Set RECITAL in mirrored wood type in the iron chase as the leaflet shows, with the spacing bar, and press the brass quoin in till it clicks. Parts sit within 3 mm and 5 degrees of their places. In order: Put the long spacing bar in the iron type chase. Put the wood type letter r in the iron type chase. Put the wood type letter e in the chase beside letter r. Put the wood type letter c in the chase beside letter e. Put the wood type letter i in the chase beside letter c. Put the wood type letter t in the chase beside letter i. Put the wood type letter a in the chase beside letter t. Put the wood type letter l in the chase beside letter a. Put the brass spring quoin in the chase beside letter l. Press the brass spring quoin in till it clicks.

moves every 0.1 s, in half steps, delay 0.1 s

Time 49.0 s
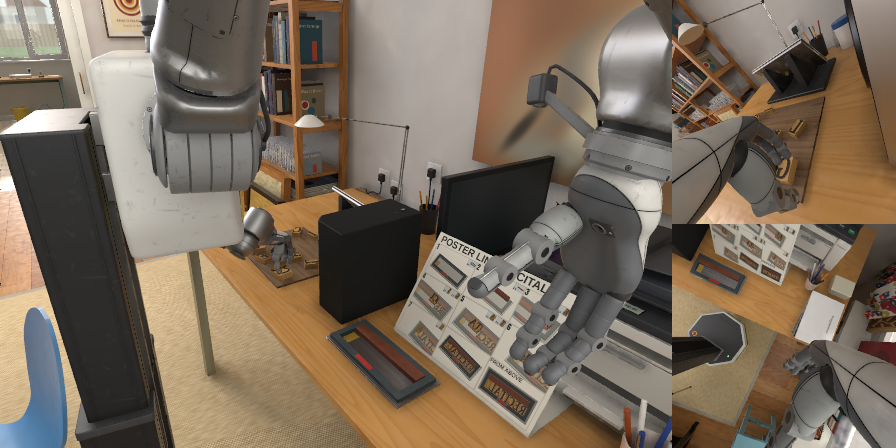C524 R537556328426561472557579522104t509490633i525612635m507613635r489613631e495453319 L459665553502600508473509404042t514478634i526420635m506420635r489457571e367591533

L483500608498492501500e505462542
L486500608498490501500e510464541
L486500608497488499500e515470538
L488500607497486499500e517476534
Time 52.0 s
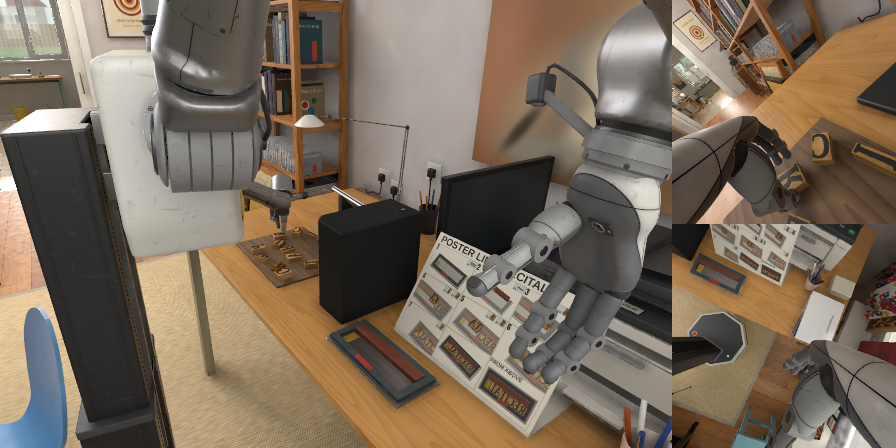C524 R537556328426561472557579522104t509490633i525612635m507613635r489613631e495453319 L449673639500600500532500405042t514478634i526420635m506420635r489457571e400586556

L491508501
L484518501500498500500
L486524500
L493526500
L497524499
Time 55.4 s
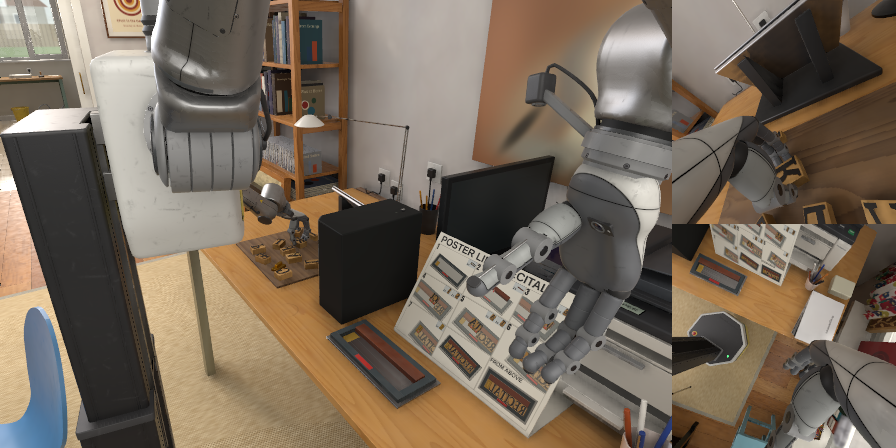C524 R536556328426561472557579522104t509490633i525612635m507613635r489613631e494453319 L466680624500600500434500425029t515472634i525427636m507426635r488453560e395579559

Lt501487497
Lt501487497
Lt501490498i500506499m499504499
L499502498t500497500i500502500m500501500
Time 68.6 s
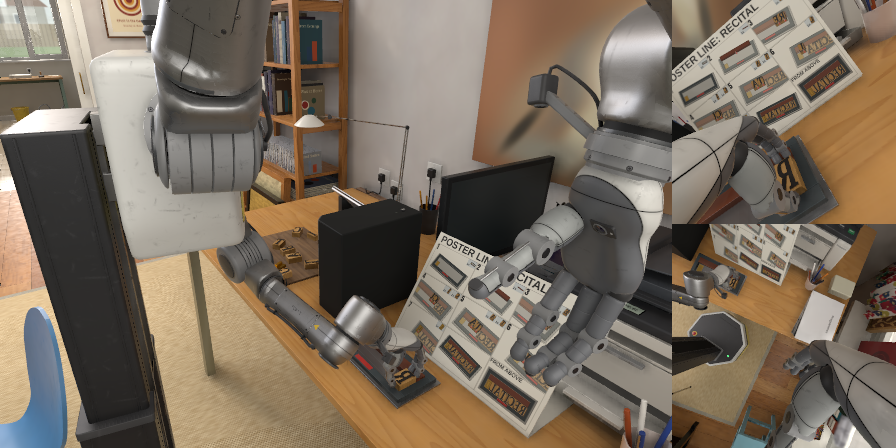C524 R537556327426561472557579522104t509490633i525612635m507613635r489613631e494453319 L540678442505600504417506445046t513481634i525419635m507418635r489453560e445622480

L498504501t500501500i500501500m500501500
Li500499500m500499500
hold
Lt500500499i500499500m500499500
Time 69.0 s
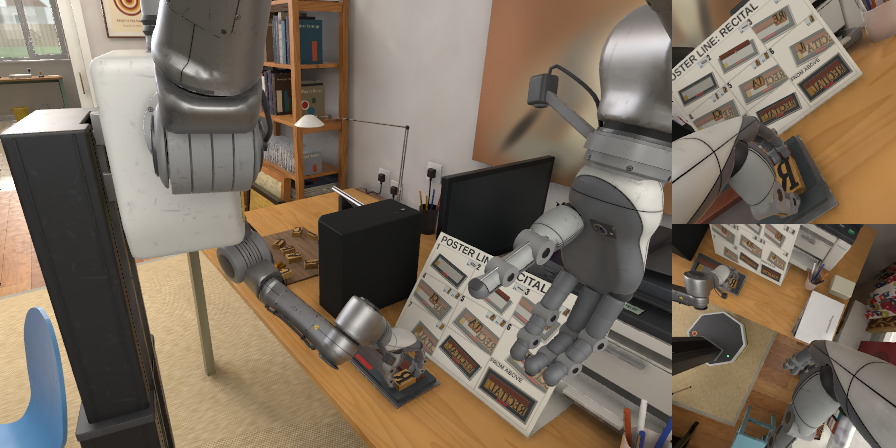C524 R537556327426561472557579522104t509490633i525612635m507613635r489613631e494453319 L540679443505600504417506445049t513483634i526417635m507417635r489453560e445622480

Lt500501500i500499500m500499500
Lt499505500i500495500m500495500
Lt499504500r500502505
L498490501
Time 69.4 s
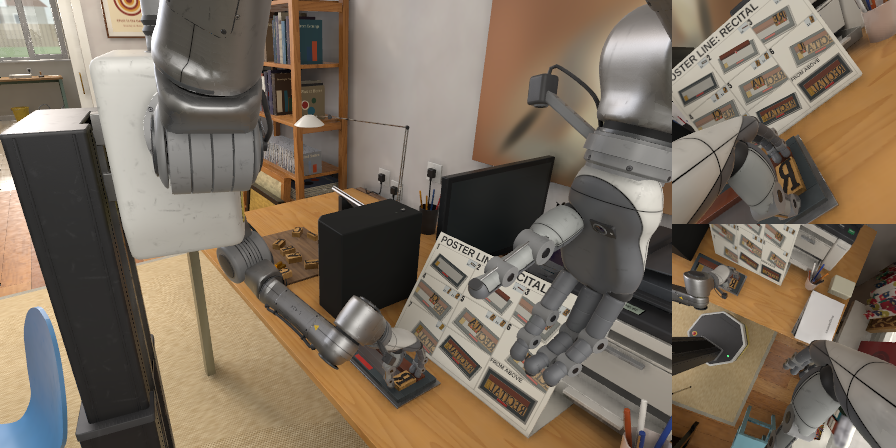C524 R537556327426561472557579522104t509490633i525612635m507613635r489613631e494453319 L540679443505600504417506445055t513486634i526414635m507414635r489453560e445622480

L498472501r500501506
L489454505r500501506
L475440513500496500500r500501505e485504514
L454446529500492500500r500501504
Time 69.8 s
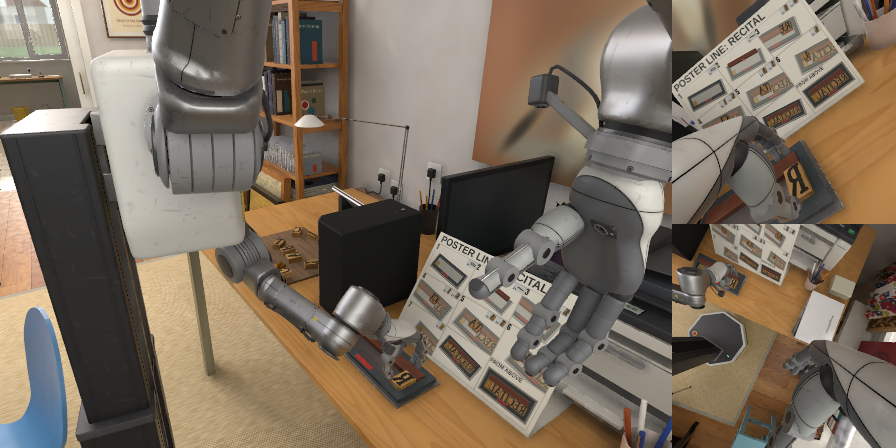C524 R537556327426561472557579522104t509490633i525612635m507613635r489613631e494453319 L538669444505600503417506444059t512487634i526412635m507412635r489456569e443622481

L429468545500486500500
L413486558501482502500
L407494562501482502500e421508529
L409498565501482502500e419504533
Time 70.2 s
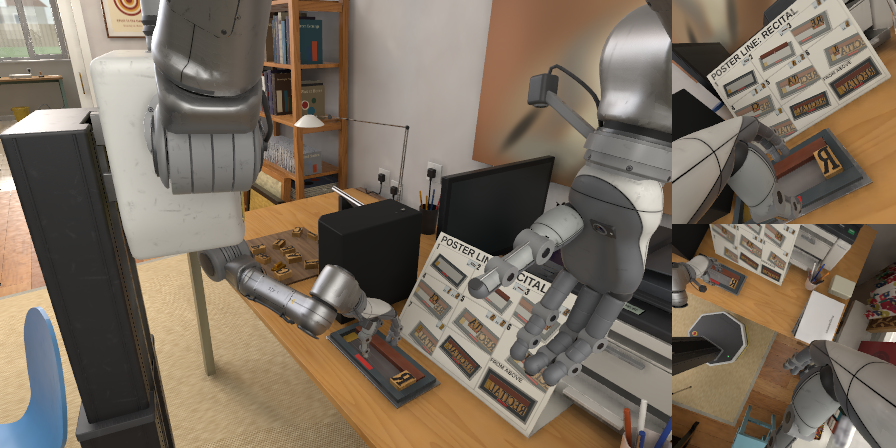C524 R537556328426561472557579522104t509490633i525612635m507613635r489613631e494453319 L524664453505600503423506437059t512487634i526412635m507412635r489456571e432624485

L412500566503480501500e420498530
L412500570501480502500e420494530
L414500574501480502500e420490530
L415502575500478500500e421486529
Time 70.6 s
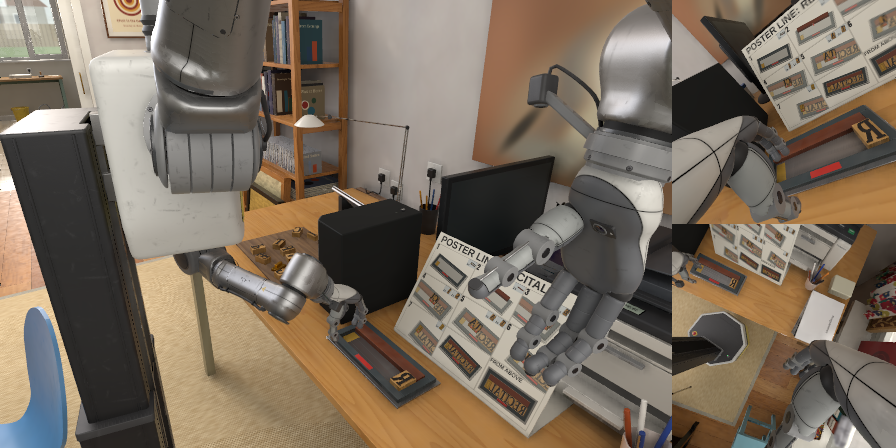C524 R537556327426561472557579522104t509490633i525612635m507613635r489613631e495453319 L503663469504600504434506425059t512487634i526412635m507412635r489456571e409623494

L418500576502476499500e423482528
L419500578503476501500e426480526
L420502579501476502500e426476526
L424502582501476502500e431474525
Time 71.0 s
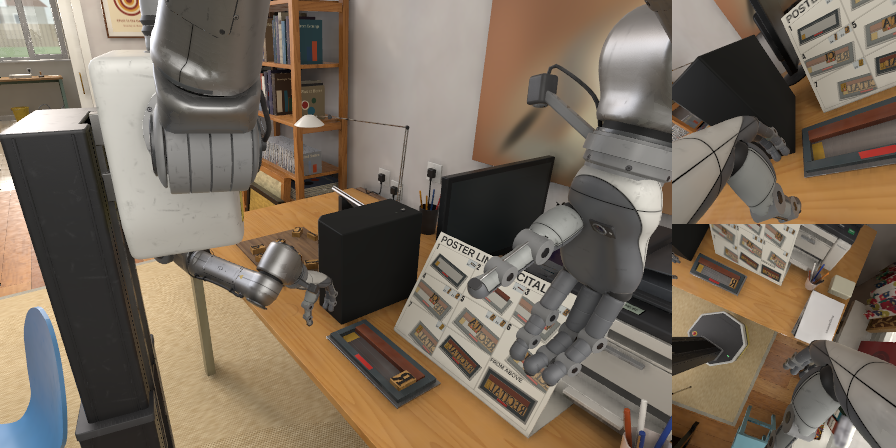C524 R537556327426561472557579522104t509490633i525612635m507613635r489613631e495453319 L486663486504600504448506415059t512487634i526412635m507412635r489456571e392619501

L428500584503474501500e434470523
L429500586503472501500e437470521
L430502587500470500500e442468520
L434504590500470500500e447468517
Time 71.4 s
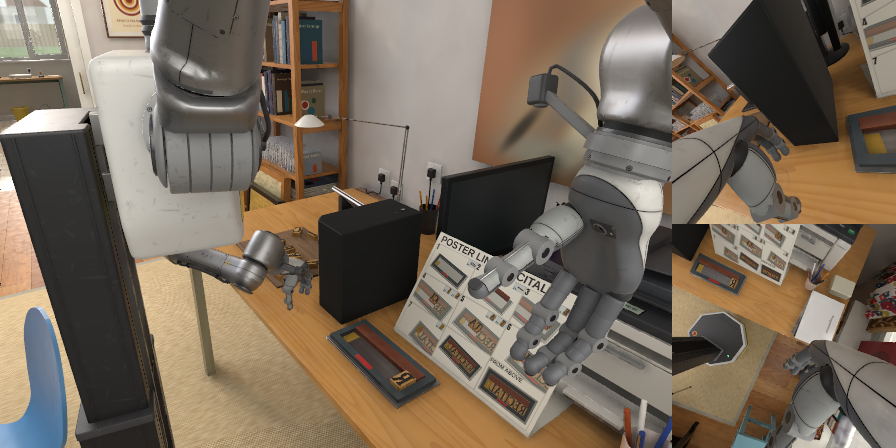C524 R537556327426561472557579522104t509490633i525612635m507613635r489613631e495453319 L471662504502600505466505406059t512487634i526412635m507412635r489456571e378612506

L438502592503470501500e455470515
L440502593503468501500e461472513
L443502593501466502500e467476512
L445504597501464502500e476480511
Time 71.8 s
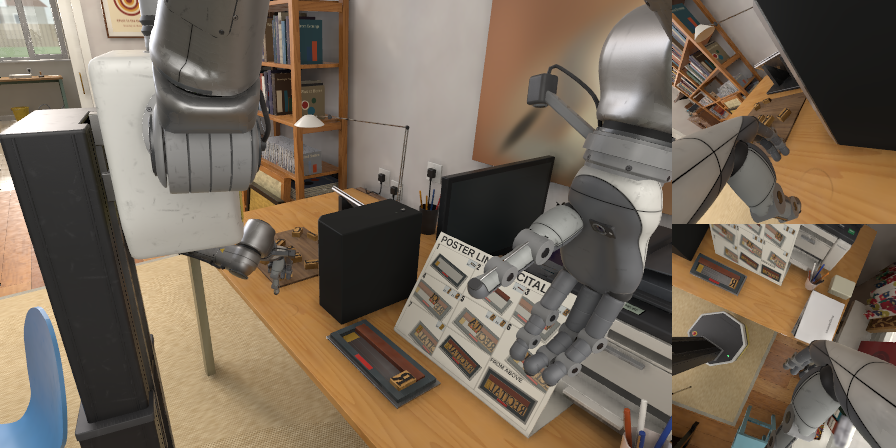C524 R537556328426561472557579522104t509490633i525612635m507613635r489613631e495453319 L460662521501600505485506401059t512487634i526412635m507412635r489456571e371607508

L449504599503462501500e483486511
L452504599503460501500e492492510
L457506601501458502500e502498511
L461506603501458502500e512504511
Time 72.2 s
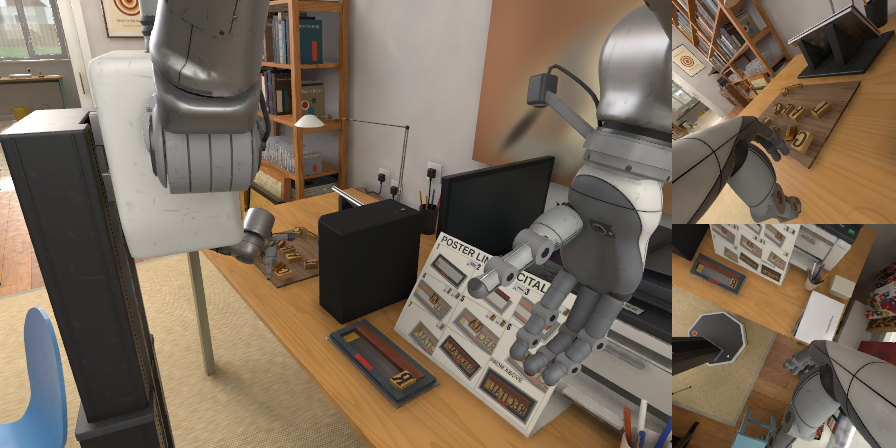C524 R537556328426561472557579522104t509490633i525612635m507613635r489613631e495453319 L450662542499600506513506401059t512487634i526412635m507412635r489456571e366603511

L465506605503456501500e523510514
L470508605503454501500e535514518
L472508605500452500500e546518523
L478508607500450500500e556520528
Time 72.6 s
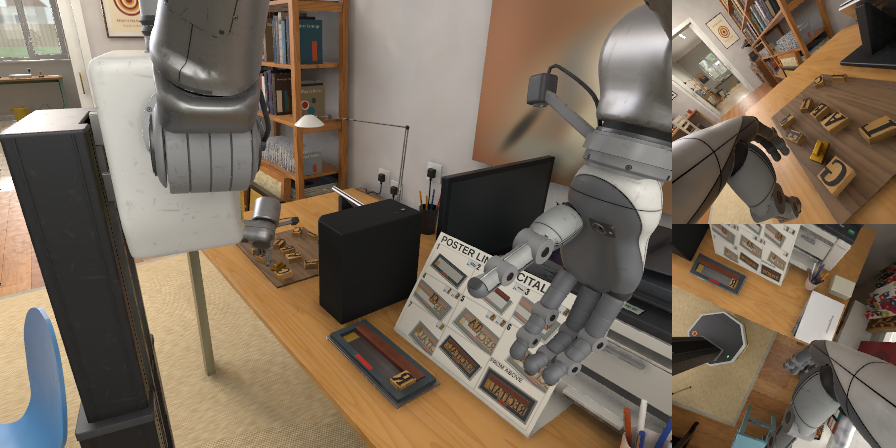C524 R537556328426561472557579522104t509490633i525612635m507613635r489613631e495453319 L442664567498600505549505413059t512487634i526412635m507412635r489456571e373606515

L481510604501450502500e565518535
L484516598501454502500e566516536
L486526585501460502500e565512535
L489530564503470501500
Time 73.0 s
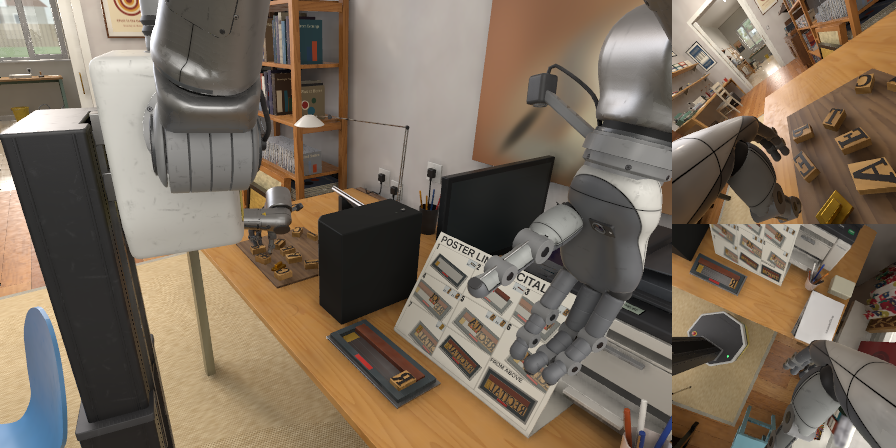C524 R537556328426561472557579522104t509490633i525612635m507613635r489613631e495453319 L439666586496600503573505431059t512487634i526412635m507412635r489456571e383608520

L494532535503484501500
L498526511
L499514503501498502500
hold
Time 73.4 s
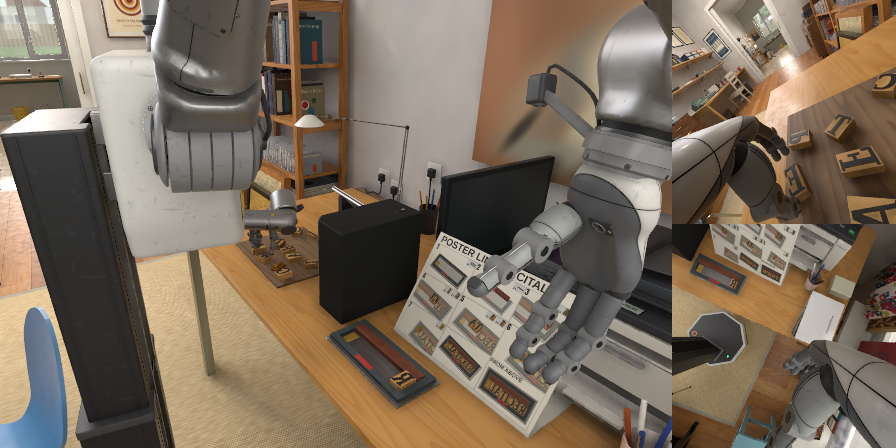C524 R537556328426561472557579522104t509490633i525612635m507613635r489613631e495453319 L438671593495600503580506440059t512487634i526412635m507412635r489456571e391610523

L499504498
hold
hold
hold
hold
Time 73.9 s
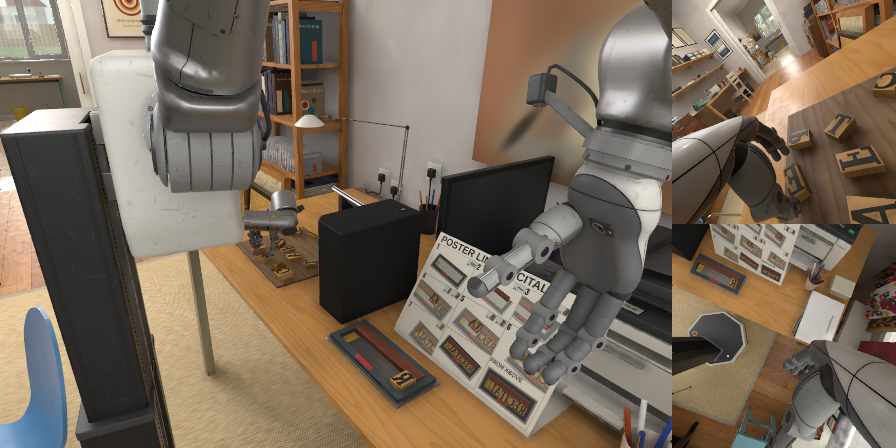C524 R537556328426561472557579522104t509490633i525612635m507613635r489613631e495453319 L438672593495600504580506440059t512487634i526412635m507412635r489456571e391610523

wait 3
L493516500
L487532501
L489536502
L496530500
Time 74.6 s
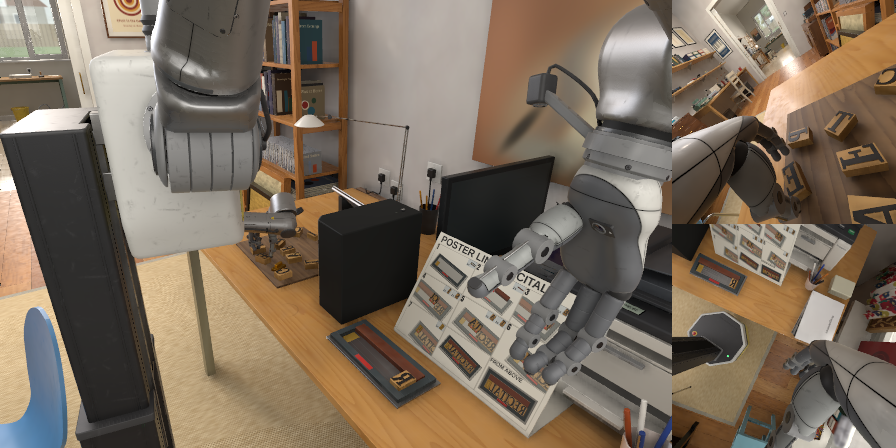C524 R537556328426561472557579522104t509490633i525612635m507613635r489613631e495453319 L436676593494600503580506440059t512487634i526412635m507412635r489456571e392611522

L500518500
L500508500
hold
hold
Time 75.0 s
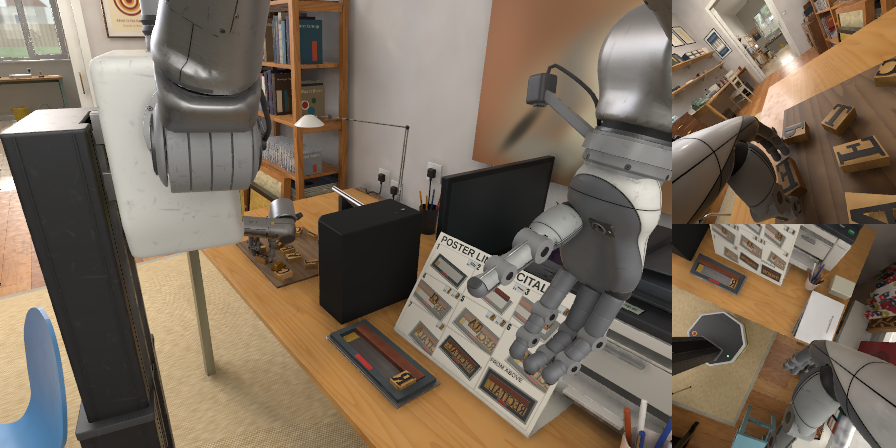C524 R537556328426561472557579522104t509490633i525612635m507613635r489613631e495453319 L436679593495600504580506440059t512487634i526412635m507412635r489456571e392611522

L499502498t500498500i500502500m500501500
L499504498t501495500i500505500m500505500
Li500505500
Lt501495500i500505500m500505500
Lt501496500i500505500m500505500
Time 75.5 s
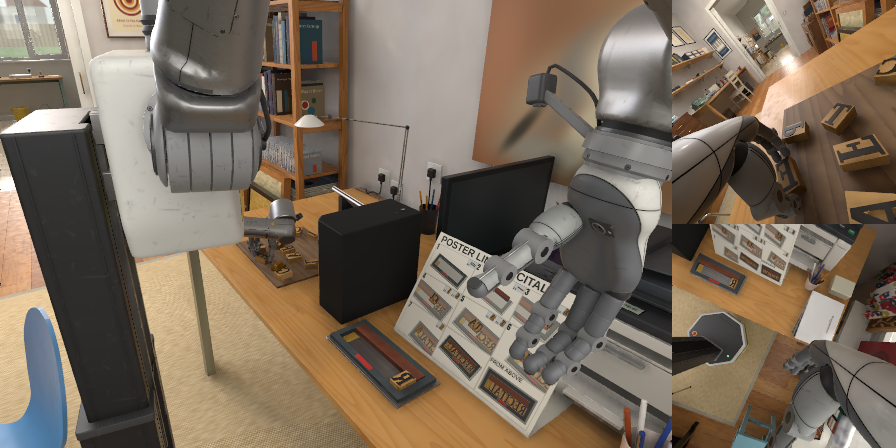C524 R537556328426561472557579522104t509490633i525612635m507613635r489613631e495453319 L436679593495600504580506440051t513483634i526416635m507416635r489456571e392611522

L498498501t500501500i500501500m500505500
L498482501t500497500i500501500m500501500
L498462497502502499500t501491499i499502499m500501499r500500498e479490508
L501446483500510500500t501485498i499505499m500503498r500500497
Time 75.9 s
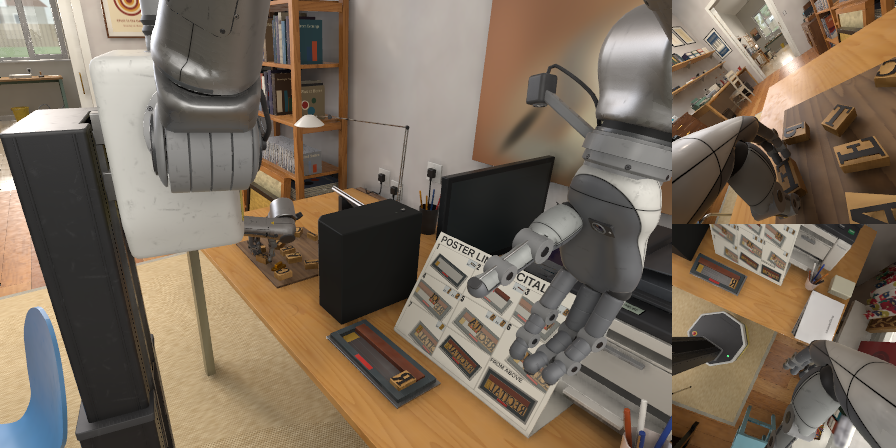C524 R537556328426561472557579522104t509490633i525612635m507613635r489613631e495453319 L437676593495600504580506440048t513483634i526419635m507418635r489456571e390610523

L506440465499520498500t501487498i499506499m500505498r500500497
L516456435499536498500t501488499i500508500m499507499r500500497
L520480409500550500500t500488498i500508499r500500497e433480474
L525496394500556500500t500488498r500500497e433476474
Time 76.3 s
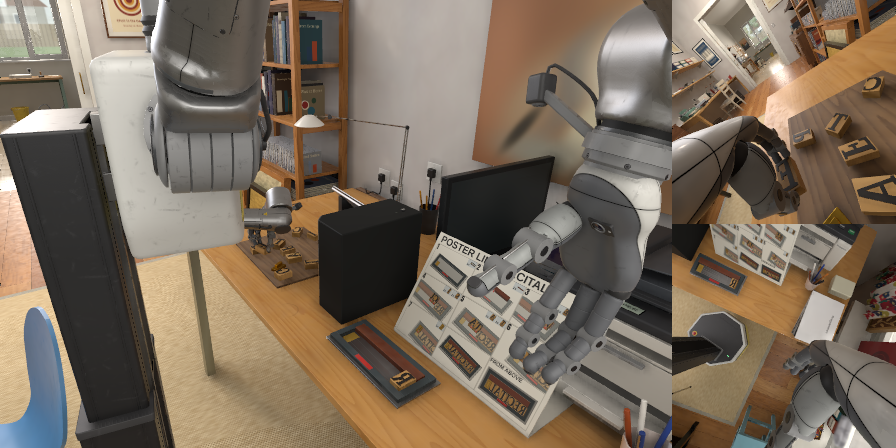C524 R537556328426561472557579522104t509490633i525612635m507613635r489613631e495453319 L439666586496600505570506428046t513481634i525418635m507418635r489456568e383608520

L528500392498558501500t501487498m500506499r500500497e440476477
L530504391497558499500t501486498i499506499r500499497e448478481
L531504392499554498500t501486498r500499497e455478486
L532504394499552498500t500486498r500499497e466482488
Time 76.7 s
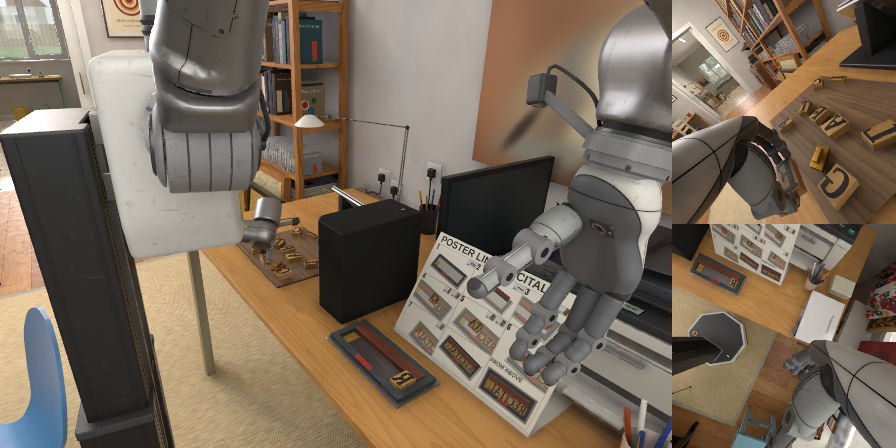C524 R537556328426561472557579522104t509490633i525612635m507613635r489613631e495453319 L446665560498600507530507405046t513482634i526419635m507419635r489455563e368603514

L534504393497550499500t500486498r500499498e477488491
L538504393497546499500t500486498e488494493
L540502396497544499500t500486498r500499499e498500494
L544502398499542498500t500486498e506508494
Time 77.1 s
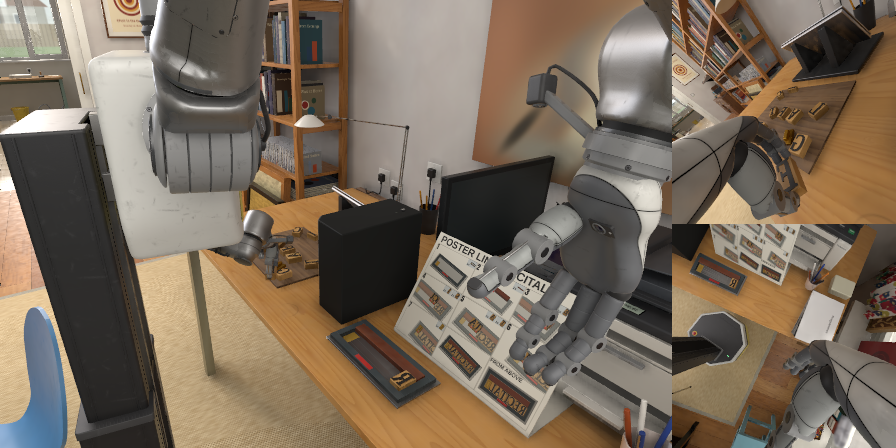C524 R537556328426561472557579522104t509490633i525612635m507613635r489613631e495453319 L452665540499600507499507400046t513482634i525419635m507419635r489454561e366602513

L547504399498540497500t500487498e515514493
L552504400496538498500t500487498e525522491
L555504401497536499500t500486498e535526487
L558502406497534499500t500486498e544530486
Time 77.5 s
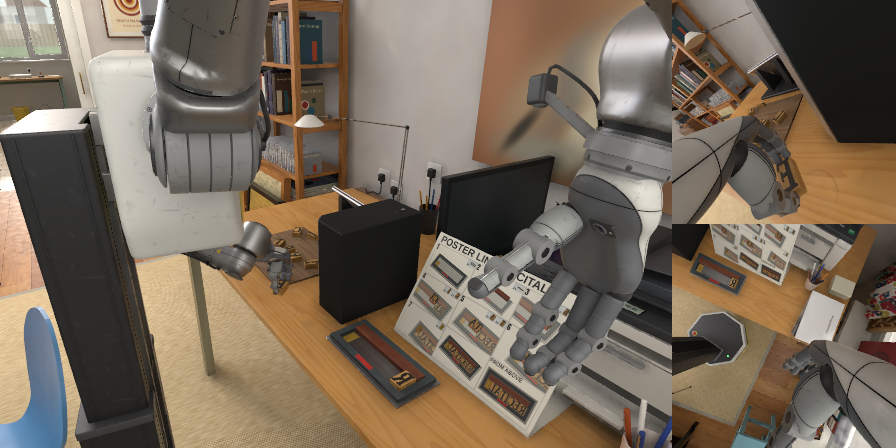C524 R537556328426561472557579522104t509490633i525612635m507613635r489613631e495453319 L464665516502600507467507406046t513482634i525419635m507419635r489454560e371607510

L561502406497532499500t500487498e549532483
L565504409499530498500t500487498e556536481
L567504412499528498500t500486498e563536479
L569502415497526499500t500486498e569534478
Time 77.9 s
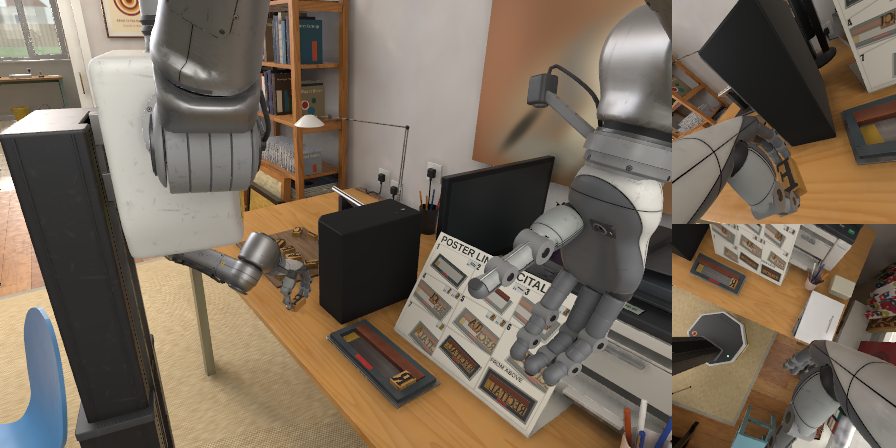C524 R537556327426561472557579522104t509490633i525612635m507613635r489613631e495453319 L478665496503600506447507416046t513482634i525419635m507419635r489454560e383614505

L573502418497524499500t500487498e574534474
L577502420497524499500t500487498e579532471
L579502423499522498500t500487498e582528469
L581502427499520498500t500486498e587522468
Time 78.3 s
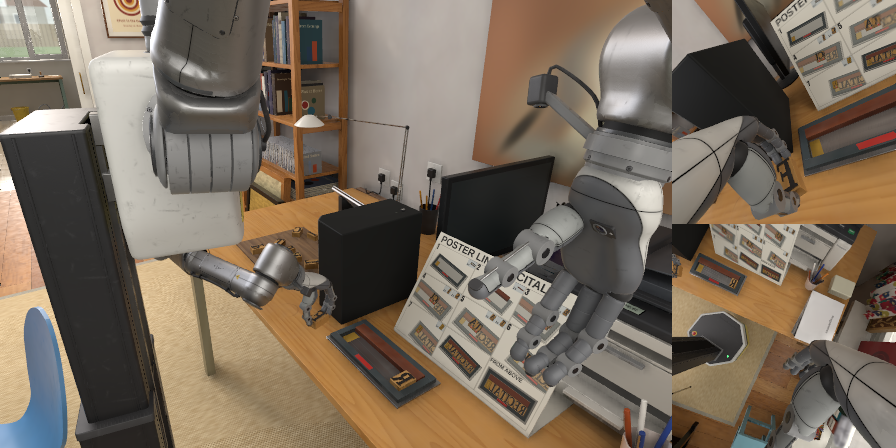C524 R537556327426561472557579522104t509490633i525612635m507613635r489613631e495453319 L494665479504600505432506427046t513482634i525419635m507419635r489454560e400621499

L584502430497520499500t500486498e589518469
L586502433497518499500t500487498e591514468
L588502437499516498500t499487498e593510467
L588502441499516498500t499487498e593504467
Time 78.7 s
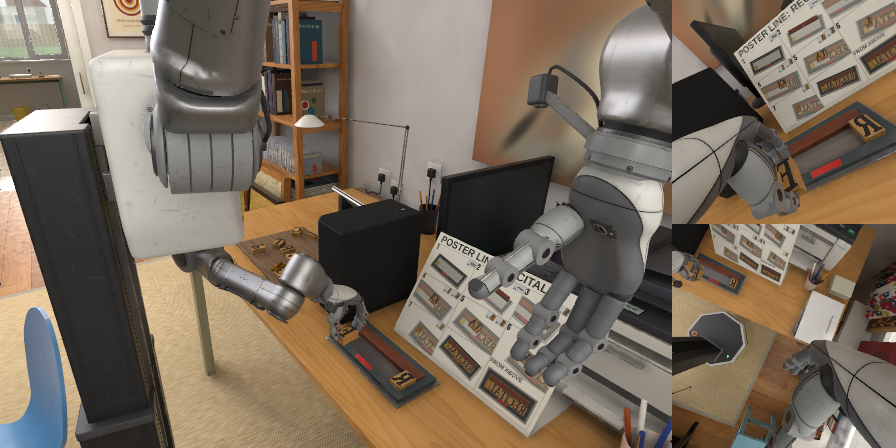C524 R537556327426561472557579522104t509490633i525612635m507613635r489613631e495453319 L513665464504600504423506436046t513482634i525419635m507419635r489454560e419624492

L588506444499516498500t499486498e588500467
L577518453497512499500t499486498e577496472
L562530463497510499500t499487498e561494477
L536536479499506498500t499487498e537494488
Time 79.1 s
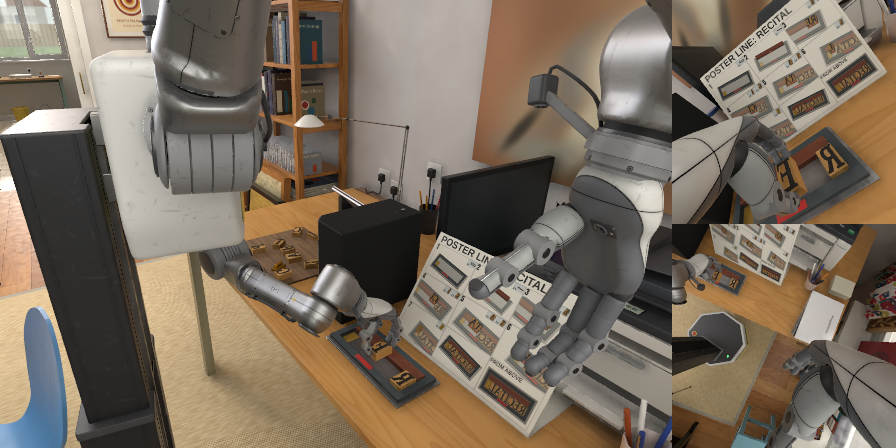C524 R537556327426561472557579522104t509490633i525612635m507613635r489613631e494453319 L529667453504600504418506443046t513482634i525419635m507419635r489454560e433624487

L513534491t499487498
L500522500t499486498
Lt499486498
L497504502t499487498
